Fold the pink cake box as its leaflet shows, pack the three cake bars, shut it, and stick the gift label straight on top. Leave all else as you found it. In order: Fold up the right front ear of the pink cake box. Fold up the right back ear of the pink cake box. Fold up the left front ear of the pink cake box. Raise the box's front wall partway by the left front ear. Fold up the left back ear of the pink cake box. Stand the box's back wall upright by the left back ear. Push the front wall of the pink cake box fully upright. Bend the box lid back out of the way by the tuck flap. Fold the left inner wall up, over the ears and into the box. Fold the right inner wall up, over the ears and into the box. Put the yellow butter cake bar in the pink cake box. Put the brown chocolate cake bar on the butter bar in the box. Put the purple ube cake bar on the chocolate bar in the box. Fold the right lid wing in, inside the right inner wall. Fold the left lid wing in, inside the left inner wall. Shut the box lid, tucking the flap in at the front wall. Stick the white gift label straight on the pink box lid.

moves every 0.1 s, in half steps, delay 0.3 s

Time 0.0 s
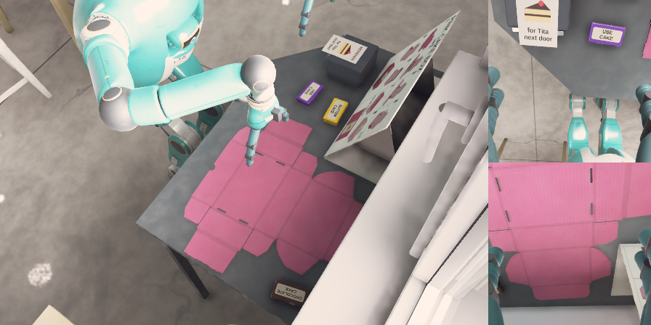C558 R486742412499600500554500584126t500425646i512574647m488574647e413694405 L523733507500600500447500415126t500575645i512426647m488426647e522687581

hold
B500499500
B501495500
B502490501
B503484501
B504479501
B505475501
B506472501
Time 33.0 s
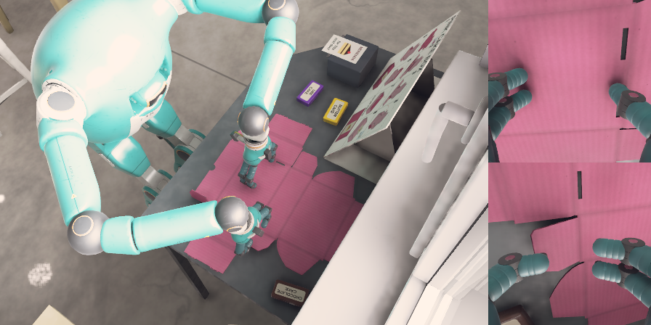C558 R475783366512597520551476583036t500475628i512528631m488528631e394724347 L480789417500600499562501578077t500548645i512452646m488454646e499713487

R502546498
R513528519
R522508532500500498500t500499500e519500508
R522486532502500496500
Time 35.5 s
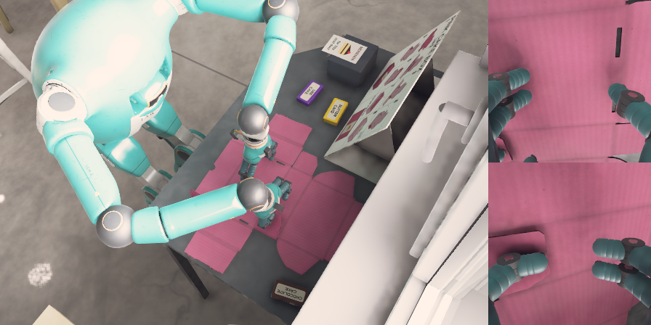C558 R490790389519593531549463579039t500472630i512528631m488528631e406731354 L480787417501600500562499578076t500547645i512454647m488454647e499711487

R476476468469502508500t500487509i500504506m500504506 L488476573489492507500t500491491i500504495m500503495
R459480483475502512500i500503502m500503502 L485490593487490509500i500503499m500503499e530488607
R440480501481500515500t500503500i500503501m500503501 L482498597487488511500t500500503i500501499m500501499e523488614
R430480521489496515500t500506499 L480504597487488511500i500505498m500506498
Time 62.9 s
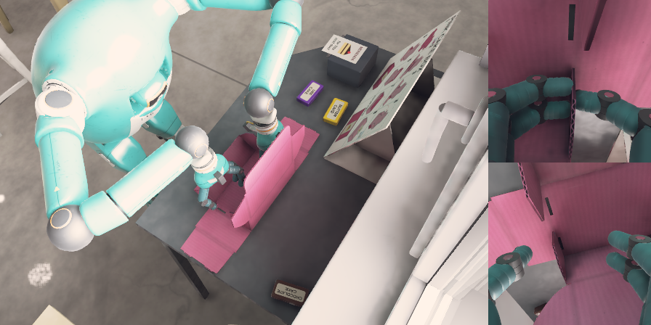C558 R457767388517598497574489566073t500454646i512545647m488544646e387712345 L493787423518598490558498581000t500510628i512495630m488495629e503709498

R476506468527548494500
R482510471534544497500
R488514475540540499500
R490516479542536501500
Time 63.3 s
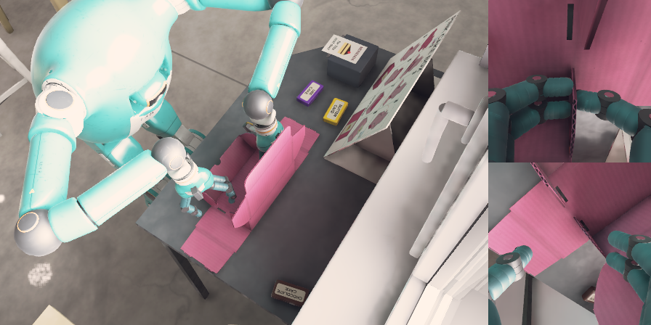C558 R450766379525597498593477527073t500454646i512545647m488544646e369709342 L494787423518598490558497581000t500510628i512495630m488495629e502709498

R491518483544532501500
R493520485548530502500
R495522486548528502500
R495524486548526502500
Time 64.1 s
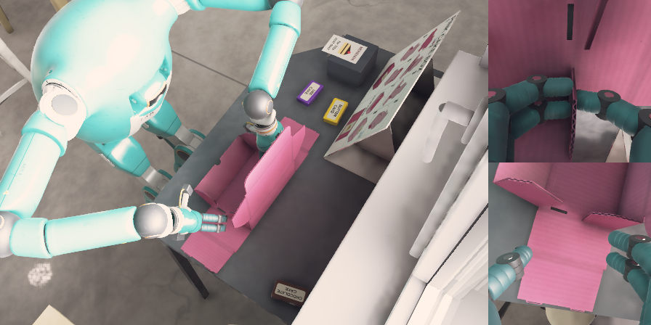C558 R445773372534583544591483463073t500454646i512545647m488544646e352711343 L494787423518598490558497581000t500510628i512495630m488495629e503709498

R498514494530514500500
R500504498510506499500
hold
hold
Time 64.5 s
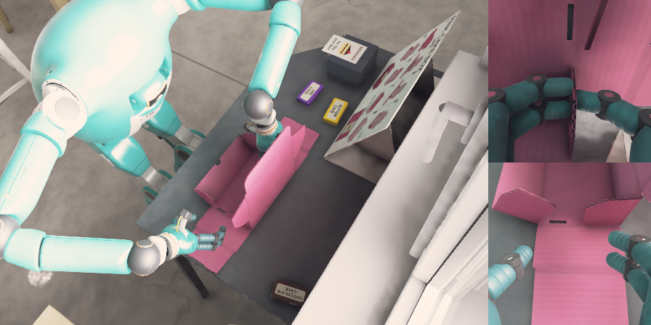C558 R444777370543565562582499443073t500454646i512545647m488544646e349714343 L494787423518598490558497581000t500510628i512495630m488495629e503709498

R500502500
hold
R500502500
R500502500
R500502500
hold
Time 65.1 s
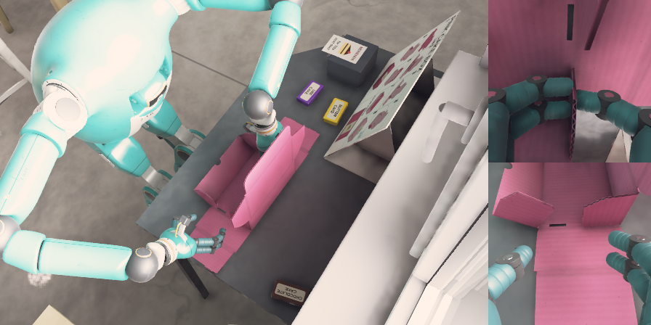C558 R444777370545564562582500442073t500454646i512545647m488544646e349714343 L494787423518598490558497581000t500510628i512495630m488495629e503709498

hold
Rt500497500i500503500m500504500
Rt500482500i500518500m500518500
Rt500463493i500539493m500534495
Rt500454484i500545487m500548486 Lt500490496i500512490m500509497
Rt500462481i500539483m500541482
Ri500524486
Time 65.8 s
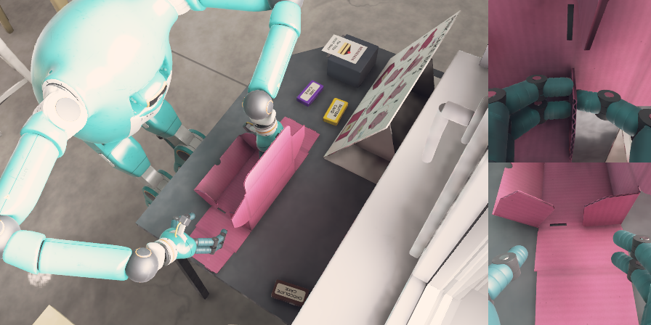C558 R444777370545564562582500442107t500437645i512562647m488561646e349714343 L494787423518598490558497581000t500510628i512495630m488495629e503709498

Rt500489493
Rt500492494m500504497
Rt500497497
R506510506504500498500
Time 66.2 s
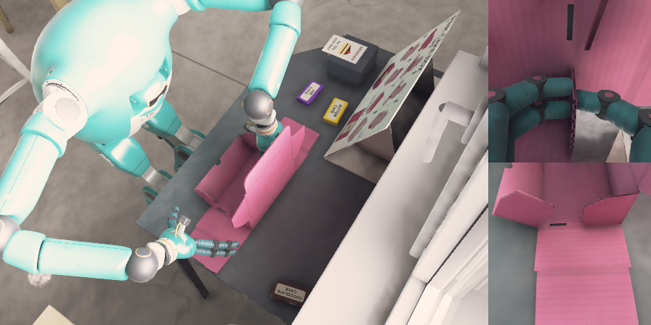C558 R444777370545564562582500442126t500401629i512601630m488600630e349714343 L494787423518598490558497581000t500510628i512495630m488495630e503709498

R515528519508502495500
R523542534513502491500
R529548542515502489500
R535542545515502491500
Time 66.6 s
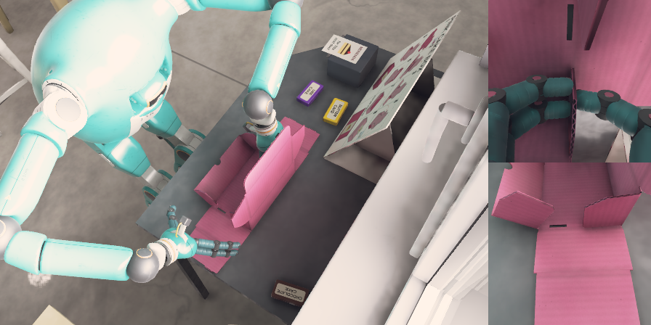C558 R446780372546562564581500442126t500398626i512602629m488602629e350716343 L494787423518598490558497581000t500510628i512495630m488495630e503709498

R534530547511500493500e524554500
R535522545
R531518543502500498500
R526510532502500498500
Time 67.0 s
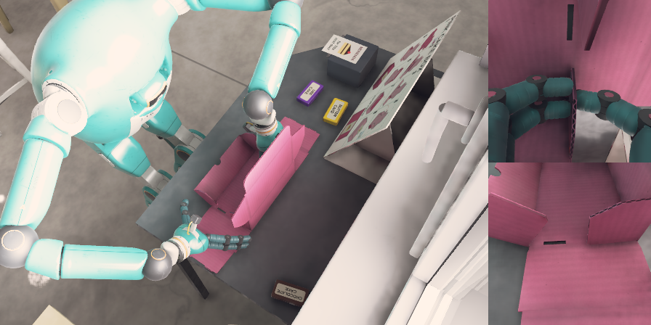C558 R453788382550552569581500441126t500398626i512602629m488602629e355728342 L494787423518598490558497581000t500510628i512495630m488495630e503709498

R511506517
hold
hold
hold
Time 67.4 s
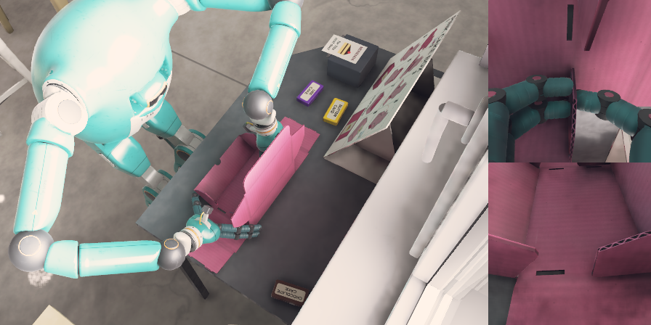C558 R457791388551550570581500441126t500398626i512602629m488602629e359733342 L494787423518598490558497581000t500510628i512495630m488495630e503709498

R504500496t500509507m500490506
R506498494t500512510m500487508
R508498495t500512510m500487508
R508498495t500498498m500488508
R508498495t500501501i500499501m500500499 L500508502
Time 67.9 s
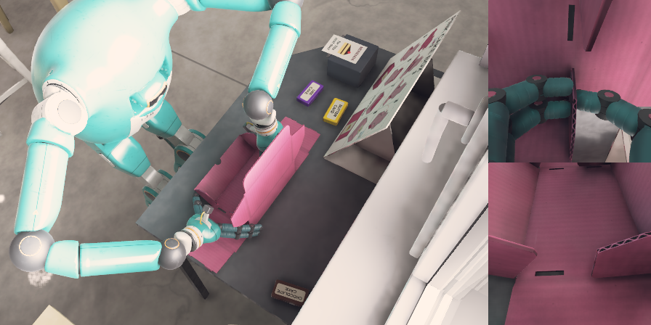C558 R458791388551550570581500441126t500403630i512602629m488595633e359733342 L494787423518598490558497581000t500511628i512495630m488496630e503709498

R508496495t500508505i500494505m500498501
R508496495t500519511i500489508m500495502 L500508502502500500500
R508498495t500522511i500486509m500486506
R506498498i500489507m500487506
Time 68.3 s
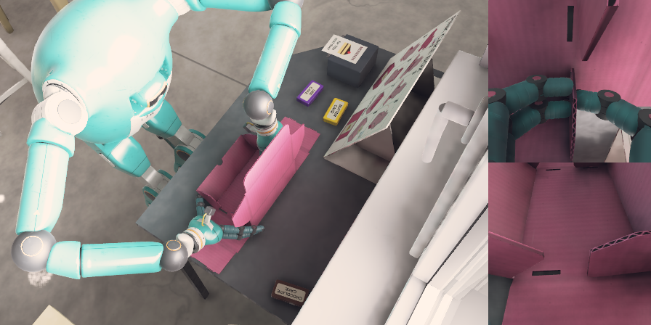C558 R459790387551550570581500442126t500405632i512601630m488589637e360733342 L494787423519598491558497581000t500511629i512495630m488496630e503710498

R504498500t500514506i500490505m500486506
R502498500t500513507i500489505m500483508
Rt500512506
R502498502t500512506i500493503m500484507
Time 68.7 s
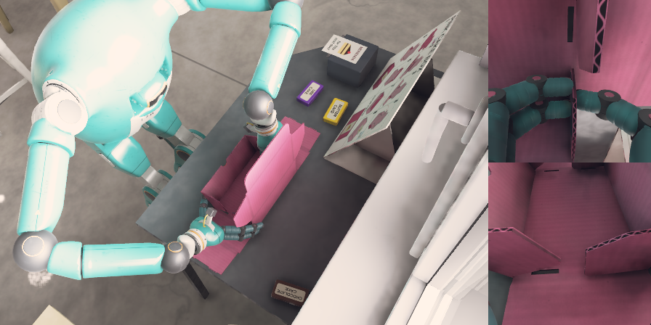C558 R460790386551550570581500442126t500420640i512588638m488583640e361733342 L494787423519598491558497582000t500511629i512495630m488496630e503710498

Rt500513505i500493502m500483507
Rt500514505i500494502m500482506
Rt500514505i500494502m500482507
R500500504500500498500t500513505i500495503m500481507
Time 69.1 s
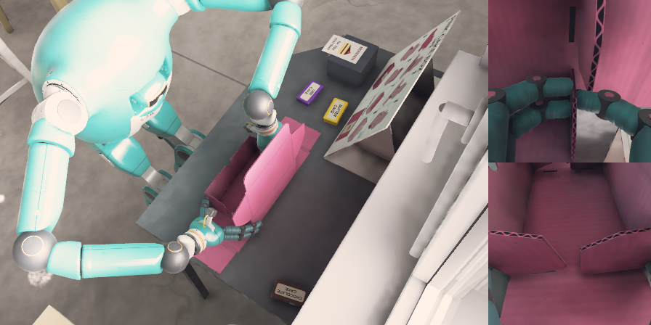C558 R460789385551550570581500441126t500424643i512580641m488579642e361733342 L494787423519598491558497582000t500511629i512495630m488496630e503710498

Rt500519507i500488506m500475509
Rt500520507i500487506m500474509
R502502504t500523505i500485506m500471507
Ri500485506 Lt500492497i500509493m500507496
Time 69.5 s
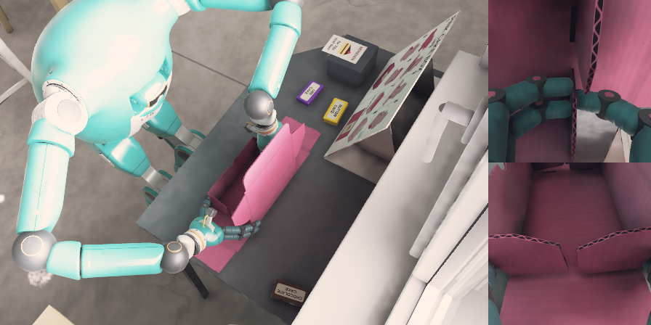C558 R460789385551550570580501440126t500427645i512577643m488576644e360732342 L494787423519598491558497582000t500511629i512495630m488496630e503710498

R502508506m500471506 L498504500t500497499i500503498m500502499
R502510506t500523505 L498498500t500501500i500499500m500499500
R500510506 L494476502t500502500i500498500m500498500
L492450503502500500500t500503500i500497500m500496500
L488424505500492502500t500504499i500496500m500495500e497456510
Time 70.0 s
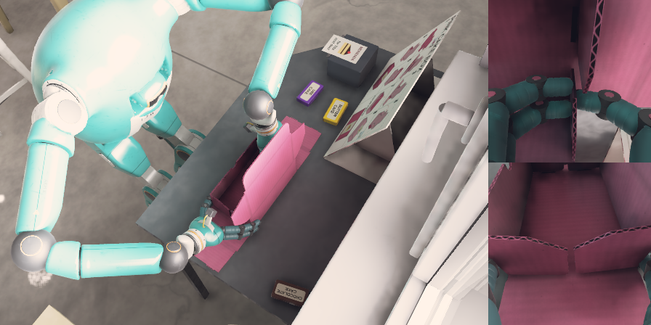C558 R460789385552550569580500440126t500427645i512575645m488574645e360733342 L494787423519598491558496582000t500511629i512495630m488496630e503709498

L486414503495482508500t500512500i500486500m500485500e495452514
L486422499491466513500t500518501i500479500m500480500e497462516
L486436495489456517500t500514500m500482500e499476516
L489444491486450519500t500507499i500488500m500488500e499478516
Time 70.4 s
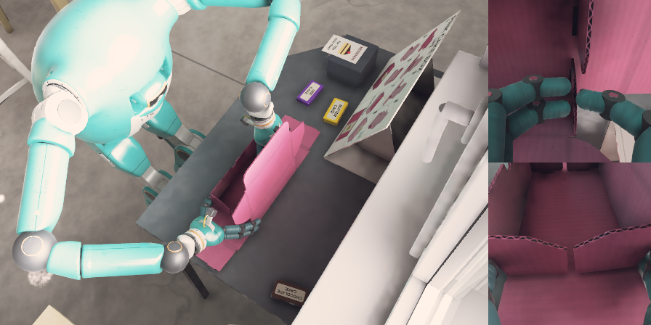C558 R460789386552550570580500441126t500427645i512575645m488574646e361733342 L492775424518598491555498584007t500516629i512491630m488492630e502701500

R498510502 L491448489486448519500
L491446487487448517500m500497500
L491446487489448515500t500500501
L493442483489448511500
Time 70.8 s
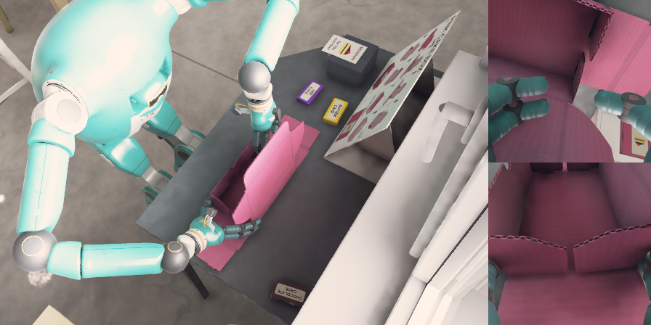C558 R460789386551550570581500441126t500427645i512575645m488574646e361733342 L489761423509599486524511596042t500531629i512472630m488472631e502696503

L498440480491446507500
L500434474494446504500
Rt500523505m500471506 L502432470496444500500e474454472
L502430468496444498500e469450465
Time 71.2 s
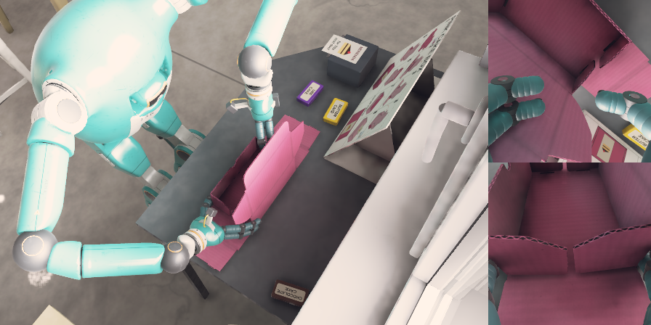C558 R460789386551550570581500441126t500427645i512575645m488574646e361733342 L487750420505598481489519598044t500531629i512470630m488471631e501693504

L504430468498444498500e465454459
L515436461498446500500e464462453
L526452452498448500500
L534486450498458498500
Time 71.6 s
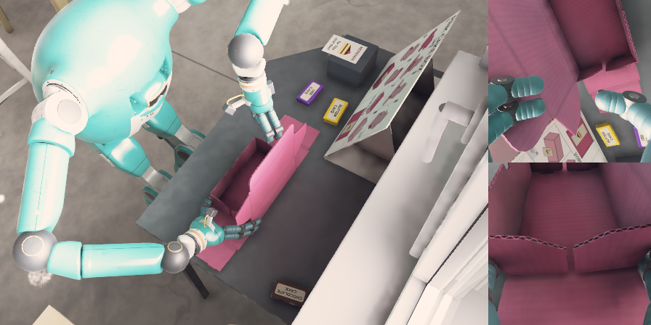C558 R460789386551550570580500441126t500427645i512575645m488574646e361733342 L487734413513597481447523581044t500531630i512470630m488471630e494682496

L538526455498472498500
L530558470498486498500
L521570484496496496500
L530560480495502492500
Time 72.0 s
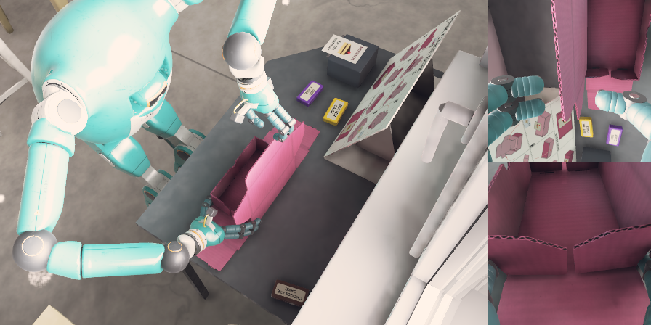C558 R460789386552550570580500441126t500427645i512574645m488574646e361733342 L493727404520597486423524558044t500531630i512470630m488471630e488680485

L547544468491502487500
L557534460493500489500e496522478
L559530459495500492500e490522471
L555532462493500489500
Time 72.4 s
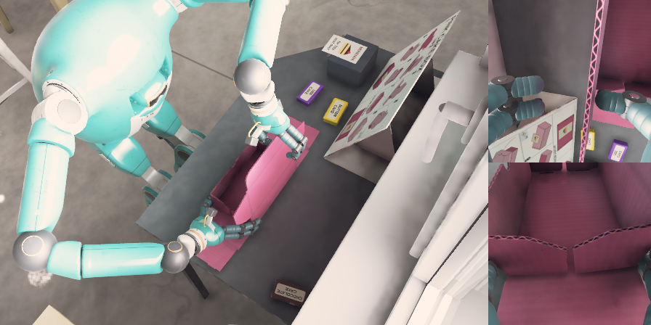C558 R460789386552550570580500441126t500427645i512574645m488574646e361733342 L500739399524596484422529555044t500531630i512470630m488470630e490687482

L549536466489500485500t500499500
Rt500522505i500485505m500471506 L542538471484500479500
L534538479480500470500
L517526489475500462500
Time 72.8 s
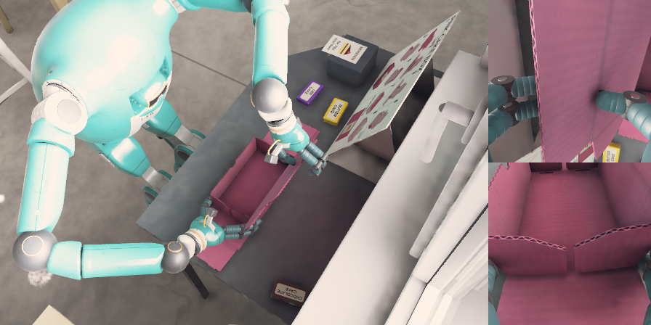C558 R460789386552550570580500441126t500426644i512575645m488574646e361733342 L511746390532593479424538553044t500531629i512470630m488470630e488693477

L504512498469500457500
L494504506468500453500e510484527
L489502509468500453500
L487504511468500453500
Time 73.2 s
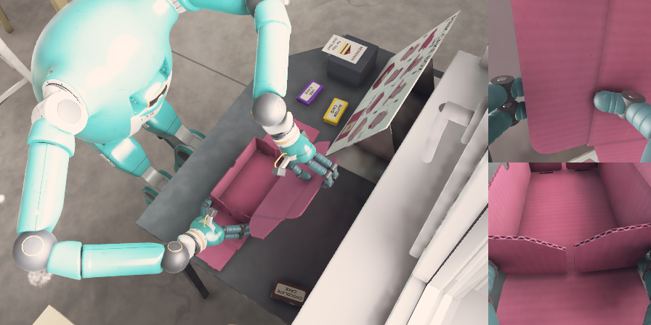C558 R460789386552550570580500440126t500426644i512575645m488573646e361733342 L517751386551578465436562545043t500530628i512469631m488470631e491693481

L483508513468500453500t500503502e503520492
L479516516468500451500i500501499m500501499e500534480
L472524522469500455500t500506503e498546474
Rm500470507 L466536523480500472500t500508503i500502499e500546478
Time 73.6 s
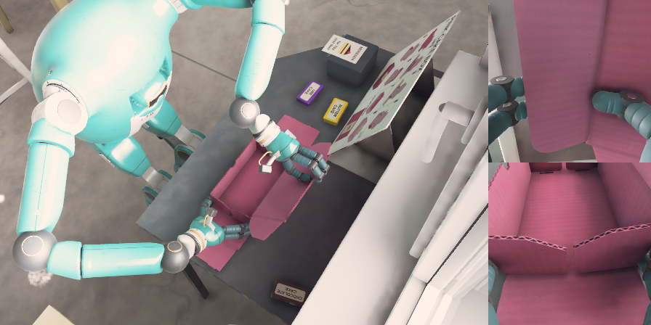C558 R460789386552550570580500440126t500426644i512575645m488573646e361733342 L515750388572548450461588528040t500527628i512470631m488470631e492694483

L468538522t500509503e499530486
L481528515t500509502
Lt500510502
L500508502m500502499
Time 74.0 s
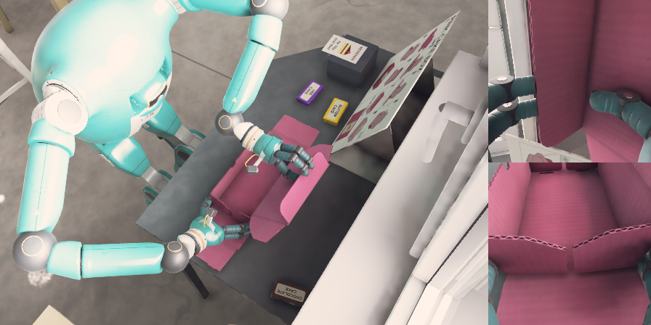C558 R460789386552550570580500440126t500426644i512574645m488573646e361733342 L509753392580521444483598512040t500527629i512470631m488470631e492700479

Lt500507501
L498508506502500502500t500510502i500498501m500498501
L482498523509508511500t500514508i500488513m500488513
L467492542518516521500t500520512e518452554
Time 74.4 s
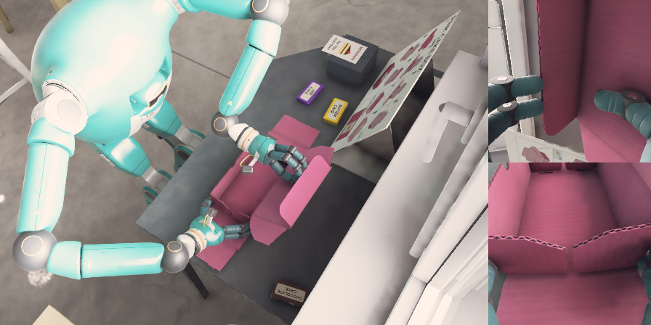C558 R460789386552550570580500440126t500426644i512574646m488573646e361733342 L508755393580520444484598512044t500531630i512470631m488470630e492701478

L459490557522522532500t500516510e524442580
L463494565523524540500t500507505m500498503e524446598
L476500570516522547500t500499501e525458616
L488504571510518551500t500492499e522474626
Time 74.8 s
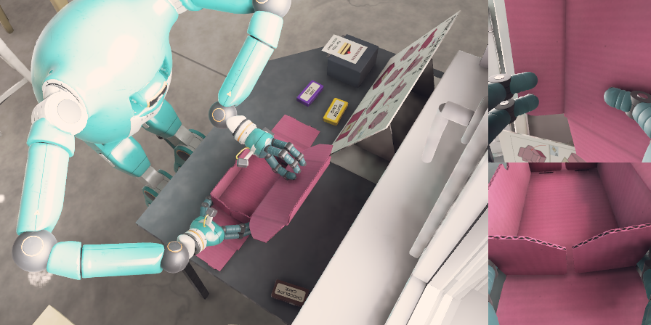C558 R460789386552550570580500440126t500426644i512574646m488573646e360733342 L502755399572534440474594522071t500547640i512459642m488459642e496694489

L499512570508514555500t500492498e514484625
L503514568506512555500t500494499e505488619
L505516569506512555500t500497500
L505516567506512555500
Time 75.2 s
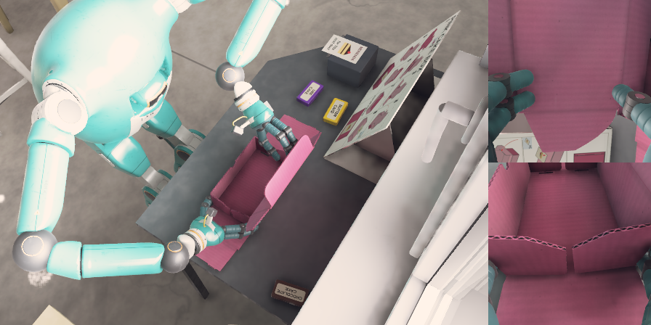C558 R460789386552550570580500440126t500426644i512574646m488573646e360733342 L497757414546561436449577538072t500548643i512459643m488458643e501687514

L504512556502510548500
L504510546501508540500
L505512544503508538500e500532554
L504514548505510541500e507562561
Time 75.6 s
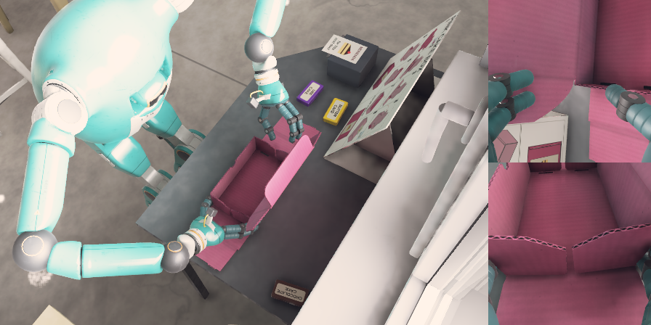C558 R460789386552550570580500440126t500426644i512574646m488573646e361733342 L497760428513576436427551545068t500543642i512459643m488459643e499685535

L504516556504512546500
L503516560502512550500
L501518560502514550500
L501512544501510536500
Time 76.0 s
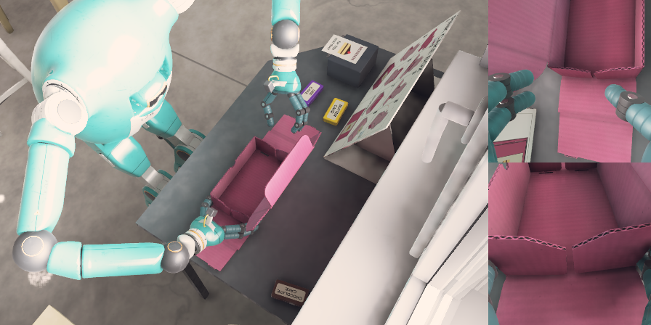C558 R460789386552550570580500440126t500426644i512574646m488573646e361733342 L498763439487577438418527551068t500543642i512459643m488459643e500695547

L499504518501506518500
hold
L498500498500500500500
hold
